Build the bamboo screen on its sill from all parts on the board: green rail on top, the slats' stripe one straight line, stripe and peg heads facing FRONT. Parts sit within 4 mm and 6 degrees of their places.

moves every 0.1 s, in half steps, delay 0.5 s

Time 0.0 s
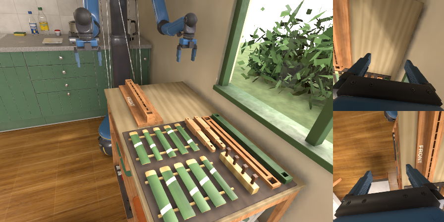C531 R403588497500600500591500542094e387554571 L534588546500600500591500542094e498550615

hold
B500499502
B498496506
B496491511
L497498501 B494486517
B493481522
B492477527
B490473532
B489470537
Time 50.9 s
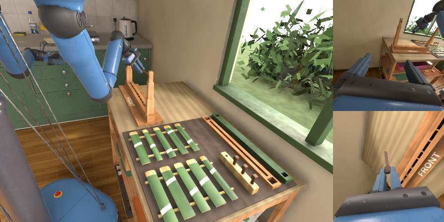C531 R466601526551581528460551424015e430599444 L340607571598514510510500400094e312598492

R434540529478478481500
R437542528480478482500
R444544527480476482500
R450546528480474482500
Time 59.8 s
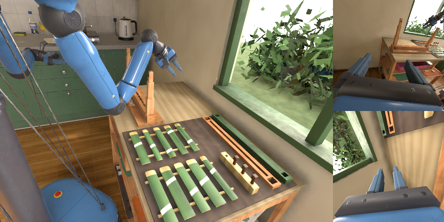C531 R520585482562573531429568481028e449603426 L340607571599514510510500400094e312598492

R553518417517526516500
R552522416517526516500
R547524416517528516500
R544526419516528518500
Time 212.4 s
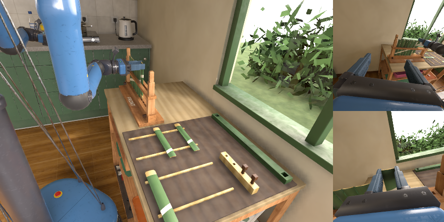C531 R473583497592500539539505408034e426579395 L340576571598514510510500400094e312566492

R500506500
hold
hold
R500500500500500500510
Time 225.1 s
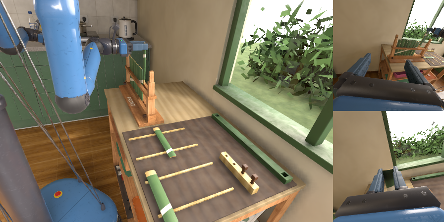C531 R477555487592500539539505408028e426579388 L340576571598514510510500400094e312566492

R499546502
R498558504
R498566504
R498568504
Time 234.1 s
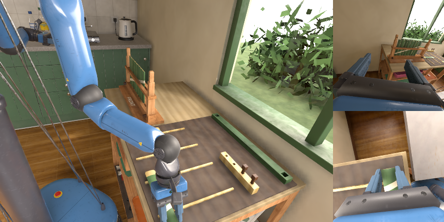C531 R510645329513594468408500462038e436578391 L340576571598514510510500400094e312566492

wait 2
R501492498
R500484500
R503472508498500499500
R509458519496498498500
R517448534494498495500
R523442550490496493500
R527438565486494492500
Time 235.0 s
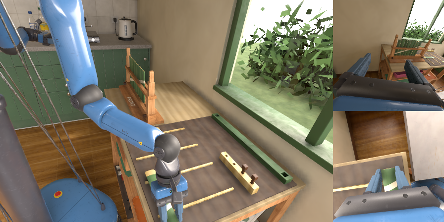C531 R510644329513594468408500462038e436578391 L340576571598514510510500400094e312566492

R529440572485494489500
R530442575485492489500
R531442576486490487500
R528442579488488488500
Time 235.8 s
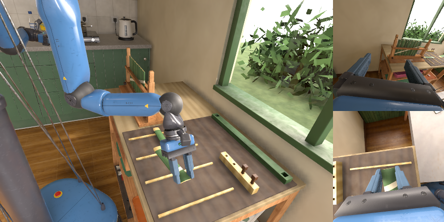C531 R519620351526586455411503455038e428579398 L340576571598514510510500400094e312566492

R518444585487484481500
R514444585488484479500
R512444585488484477500
R509446586491484476500
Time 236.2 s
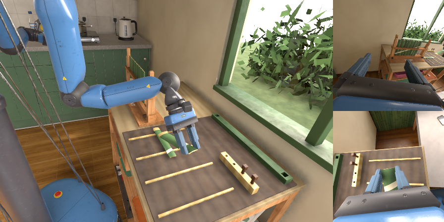C531 R525607369539577449416507446038e424579399 L340576571598514510510500400094e312566492

R504444588492484474500
R500444588490482474500
R495444588490482474500
R491446588493480473500
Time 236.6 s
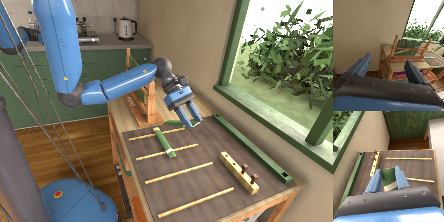C531 R528595388556564448425514436038e422579398 L340576571598514510510500400094e312566492

R489448587494480471500
R484448583494480471500
R480450583495478473500
R474454581495478473500
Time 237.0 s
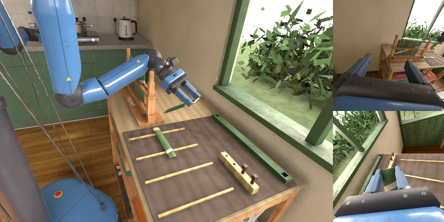C531 R529582408574547452437522425038e421579396 L340576571598514510510500400094e312566492

R471456577495478472500
R466458575495478473500
R462462573492476474500
R457466570492476474500
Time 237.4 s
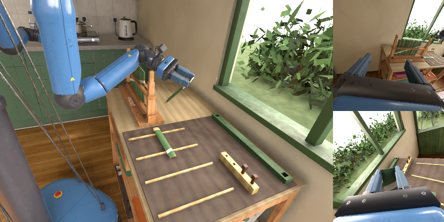C531 R525570427589527463455530416038e421579394 L340576571598514510510500400094e312566492

R453470569492476474500
R450476567491474476500
R445480563490474478500
R440486559489474480500
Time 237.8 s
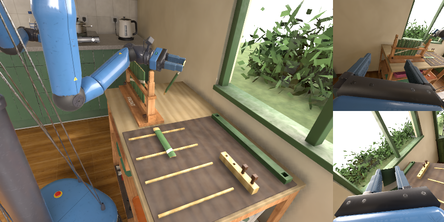C531 R518561445597506478477533409038e422579392 L340576571598514510510500400094e312566492

R436490554488474479500
R433496551485474480500
R432502544484474482500
R435506536485476484500
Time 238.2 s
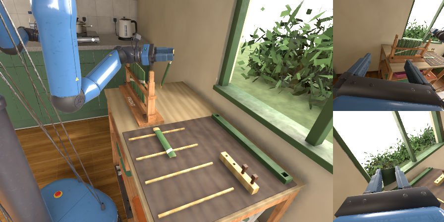C531 R507554460599487497501529404038e422579389 L340576571598514510510500400094e312566492

R442508526484480486500
R458508516488486488500
R474506508493492492500
R489504504
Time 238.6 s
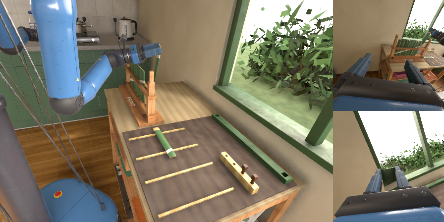C531 R492553472594473519524518405038e423578384 L340576571598514510510500400094e312566492

R497502501500498500500
hold
hold
R500504500
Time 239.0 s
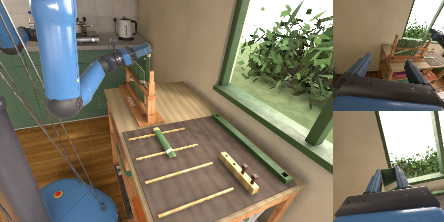C531 R481554478588466534538506408038e424577378 L340576571599514510510500400094e312566492

R498510499
R498516499
R500524500
R499536502
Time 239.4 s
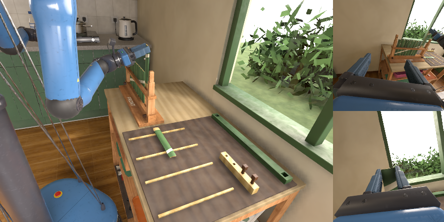C531 R480555478587466535539505408038e425577377 L340576571598514510510500400094e312566492

R499546502
R501558503
R501566503
R498566504
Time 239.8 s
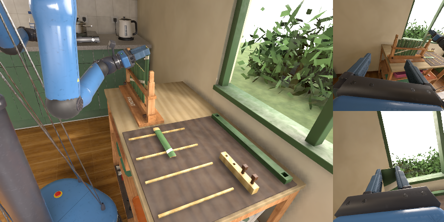C531 R479558478587466535539505408038e425577377 L340576571598514510510500400094e312566492

R498562504
R499550502
R500536500
R500528500
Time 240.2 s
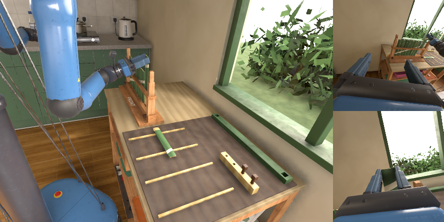C531 R479569479587466535539505408038e425577378 L340576571598514510510500400094e312566492

R500524500
R499524502
R499524502
R502518501
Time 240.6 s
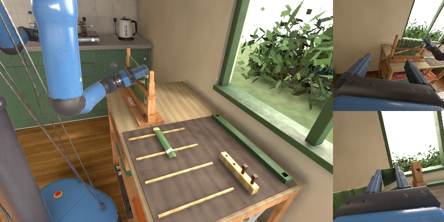C531 R479582479587466535539505408038e425578382 L340576571598514510510500400094e312566492

R502512501
R500506500
hold
hold
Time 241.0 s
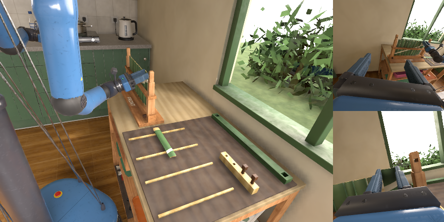C531 R479587479587466535539505408038e425578384 L340576571598514510510500400094e312566492

R500500500500500500510
R500500500500500500504
hold
hold
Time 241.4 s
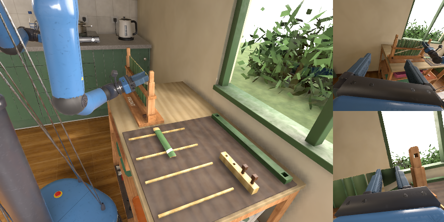C531 R479590480587466535539505408038e425578385 L340576571598514510510500400094e312566492

hold
hold
hold
hold
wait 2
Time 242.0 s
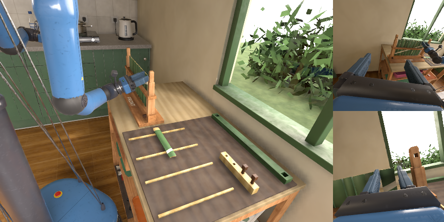C531 R479590480587466535539505408043e425578385 L340576571598514510510500400094e312566492

R495498498
R490498493
R482498487501502503500
R476496480504504506500
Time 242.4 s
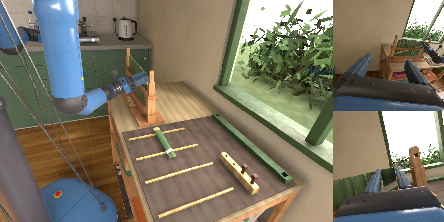C531 R479590480587466535539505408042e425578385 L340576571598514510510500400094e312566492

R479496469507510510500
R484498458507516514500
R489502451508520521500
R495506447506524525500
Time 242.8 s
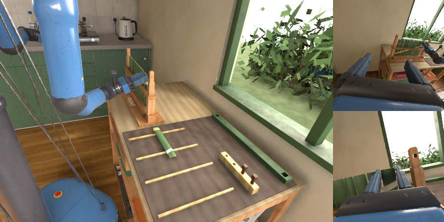C531 R477590479587466535539505408042e425578385 L340576571598514510510500400094e312566492

R502508448505524527500
R505508450507524527500
R506508452507524527500
R510508454505522528500
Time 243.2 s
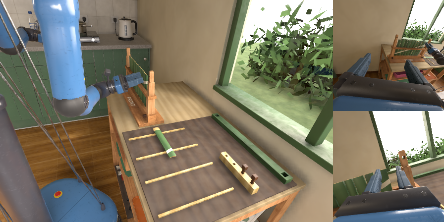C531 R473589471593473526530513405042e427578382 L340576571599514510510500400094e312566492

R512510455505522528500
R513510457507524527500
R513510457507524527500
R515510458505524528500
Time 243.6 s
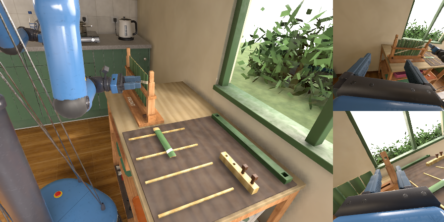C531 R473591459600493507509522403042e429577379 L340576571599514510510500400094e312566492

R516510459505522527500
R516510461507522527500
R516510461507524527500
R517510464508524526500
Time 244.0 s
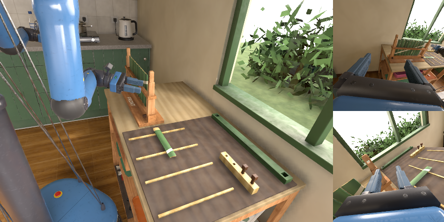C531 R476593450598515490486525404042e429577377 L340576571599514510510500400094e312566492

R518512464508522526500
R518514464507522527500
R518516464510522526500
R520518465510522526500
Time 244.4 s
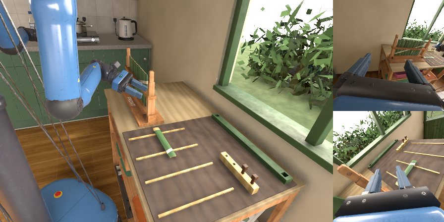C531 R479596440589537475464524410042e426576375 L340576571599514510510500400094e312566492

R522520466510522526500
R525522465512522527500
R527524464513520526500
R528528462513520526500
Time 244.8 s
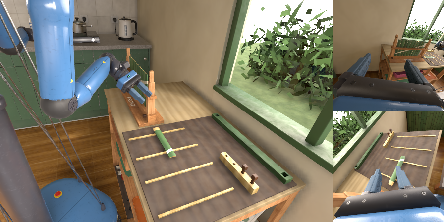C531 R484599432574556463445520419042e421577377 L340576571598514510510500400094e312566492

R531532461514520526500
R533534462516518527500
R538538460519516526500
R540542457521514525500
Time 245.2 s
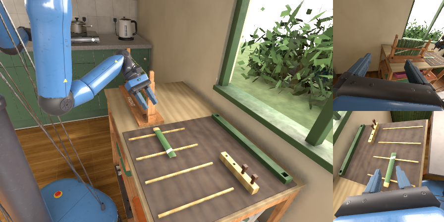C531 R489604425554573458428513432042e416577382 L340576571598514510510500400094e312566492

R540546455522512523500
R541550453524512520500
R539554452527512519500
R538556451527512517500
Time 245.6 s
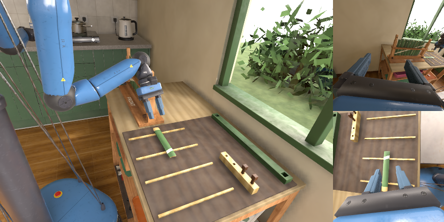C531 R496611416531587461417504444042e416578390 L340576571598514510510500400094e312566492

R536554455527512512500
R531550461525512507500
R521536474518508504500
R511522485512504503500
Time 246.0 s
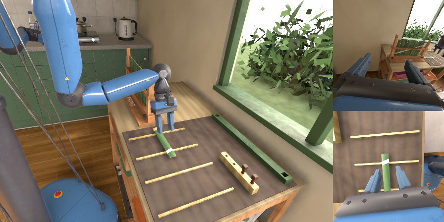C531 R505622406511597477412499453042e422579397 L340576571598514510510500400094e312566492

R503510493
hold
hold
hold
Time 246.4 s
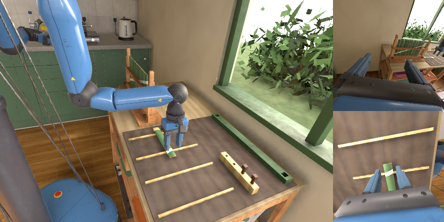C531 R513634396501600496408500461042e431579399 L340576571598514510510500400094e312566492

hold
R500512500
R500526500
R500536500
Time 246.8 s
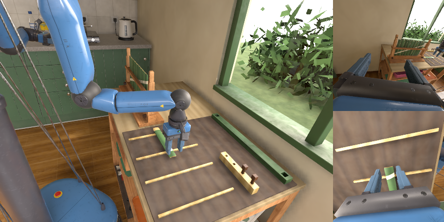C531 R514636395500600500408500462042e434579398 L340576571598514510510500400094e312566492

R502538501
R500530500
R500518500
R500508500
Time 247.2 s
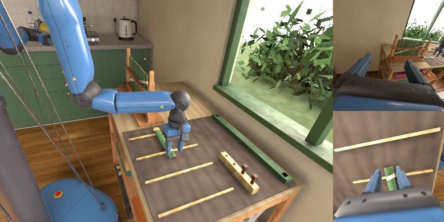C531 R513638395500600500408500461042e434579398 L340576571598514510510500400094e312566492

R500502500
hold
R498500499500500500460
R498500499500500500460
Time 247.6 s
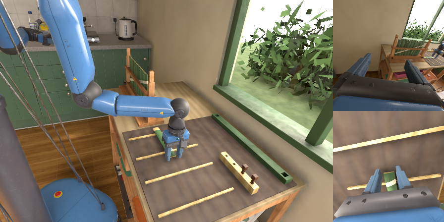C531 R514645395500600500408500461042e434579398 L340576571598514510510500400094e312566492

R500500500500500500460
hold
R500498500500500500469
hold
R500500500
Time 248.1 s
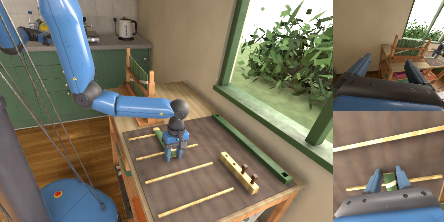C531 R513646395500600500408500461042e434579398 L340576571598514510510500400094e312566492

hold
hold
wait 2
R501492498
R500484500
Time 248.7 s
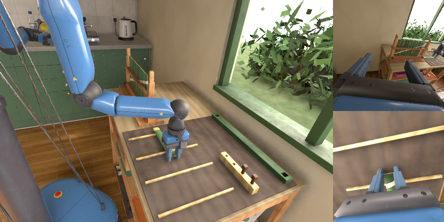C531 R514646395500600500408500461030e434579398 L340576571598514510510500400094e312566492

R497472503497496501500
R491460505493492501500
R484450510488488501500
R478446519482482501500
R472446522477480498500
R470446528476478496500
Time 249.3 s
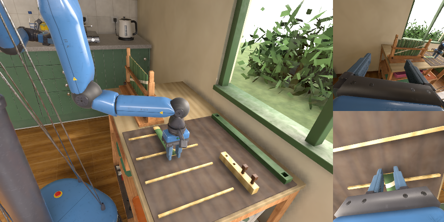C531 R513644395500600499408500461030e434579398 L340576571598514510510500400094e312566492

R470444532476478491500
R471444535475478488500
R472446538476480485500
R475446539480480482500
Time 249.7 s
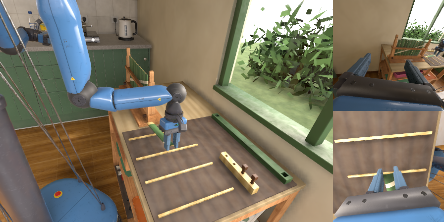C531 R510633398501599488413495451030e430579399 L340576571598514510510500400094e312566492

R476446542483478479500
R480446544484478477500
R480446544487478476500
R481446546489476475500
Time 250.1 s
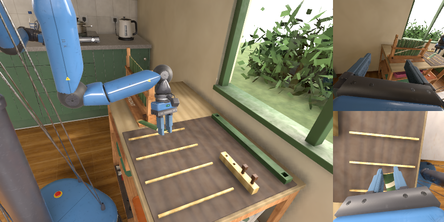C531 R503620406513594469422491439030e423579398 L340576571598514510510500400094e312566492

R480444548491476476500
R479444550494476475500
R477444551496474476500
R477442551496474476500
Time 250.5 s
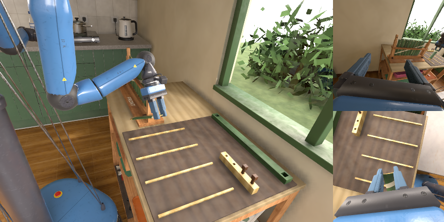C531 R498608416534585461431494427030e417579393 L340576571598514510510500400094e312566492

R474442552497474477500
R471442553497474477500
R470440552498474475500
R469440554500472476500
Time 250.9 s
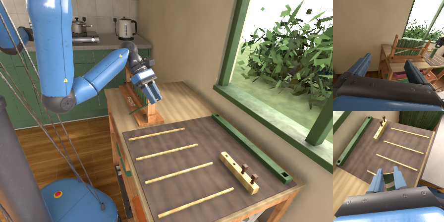C531 R493595427557574464446501416030e416578386 L340576571598514510510500400094e312566492

R468442551499472478500
R468442551499474478500
R470442550500474476500
R474444547500474476500
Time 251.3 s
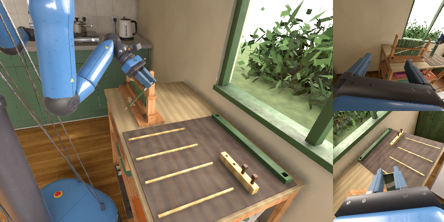C531 R487582438576561476465507407030e420578383 L340576571598514510510500400094e312566492

R481448546500474476500
R491450544499474473500
R501456540498476471500
R509462539498478471500
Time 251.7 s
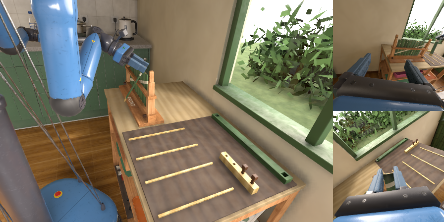C531 R479568450589546494487511401030e425578383 L340576571598514510510500400094e312566492

R518470537499476473500
R524478533499476473500
R527488528498476475500
R526498521498478481500
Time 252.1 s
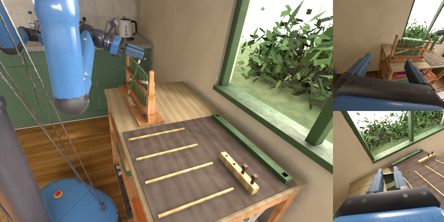C531 R476557460596527512509511401030e427578383 L340576571599514510510500400094e312566492

R518504513499484488500
R510506507501488494500
hold
hold
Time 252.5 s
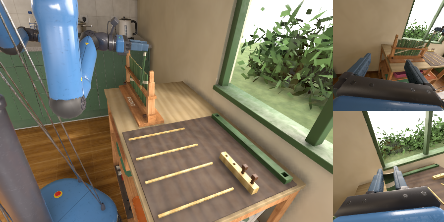C531 R480551469596507528528506404030e426577379 L340576571598514510510500400094e312566492

hold
R500506500498500499500
R498512499
R498518499
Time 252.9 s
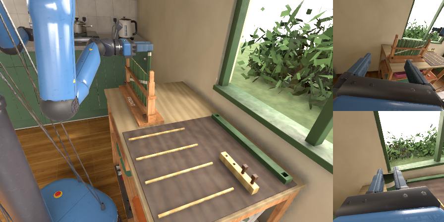C531 R484552471592500539539502408030e424575372 L340576571598514510510500400094e312566492

R500526500
R500538500
R499550502
R498560504
